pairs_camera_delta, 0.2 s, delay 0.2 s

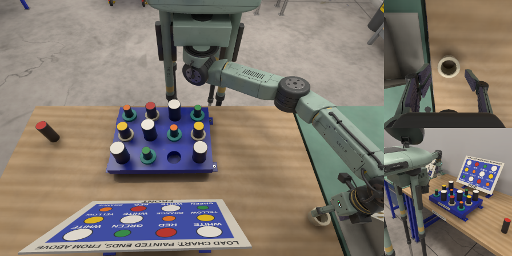R 436 271 662, -3 55 84, -100 0 -4, 75. Base. Camera 770, 3 -54 -84

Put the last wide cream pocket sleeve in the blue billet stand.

position x=+0 y=+2 z=-1 rotation rx=-0.1 ry=+0.1 rz=-0.1
